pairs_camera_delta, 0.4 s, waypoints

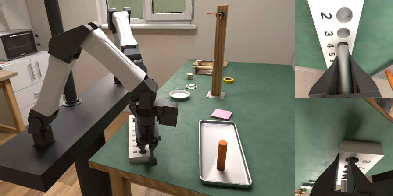R 2 186 788, 2 60 80, -100 8 -4, 17. L -28 87 906, 16 99 -4, 98 -15 16, 25. Camera 1300, -5 -91 -41

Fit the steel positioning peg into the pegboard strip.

R: position x=-1 y=+0 z=+0 rotation rx=-0.6 ry=-0.6 rz=-0.1 grip=-1 | L: position x=-2 y=+6 z=+7 rotation rx=+0.2 ry=-0.4 rz=+0.2 grip=-10
